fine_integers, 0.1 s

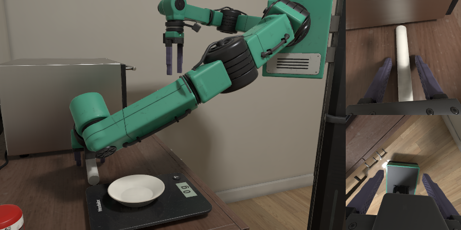R 450 22 979, 0 0 -100, 0 -100 0, 80. L 499 443 777, 49 -51 -71, -72 -69 0, 48. Camera 21 976 1067, 40 -88 -24, -91 -42 0
45002,2180,97941,31395,-6,-31,8000,49946,44327,77749,24454,-10409,10090,4802

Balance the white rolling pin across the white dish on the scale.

45019,2181,97931,31405,-5,-16,8000,49893,44359,77707,24447,-10400,10078,802
